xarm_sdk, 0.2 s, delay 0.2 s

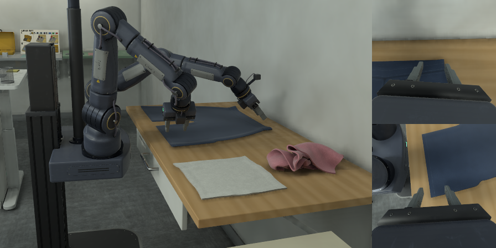R 326 -265 945, 2 59 -81, 100 -1 2, 55. L 736 -89 936, 66 2 -75, -2 -100 -5, 55. Base. Camera 53 -1580 1354, 22 93 -28, 97 -22 3
right.set_servo_cartesian([325.9, -264.8, 945.3, 178.5, -35.9, 90.2])
right.set_gripper_position(421)
left.set_servo_cartesian([736.0, -88.6, 935.7, -176.1, -41.3, -3.9])
left.set_gripper_position(428)
base.move(0.0, 0.0, 0.0)

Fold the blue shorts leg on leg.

right.set_servo_cartesian([328.8, -247.1, 914.4, 174.9, -39.5, 97.1])
left.set_servo_cartesian([751.9, -104.3, 913.0, -176.2, -41.5, -3.9])
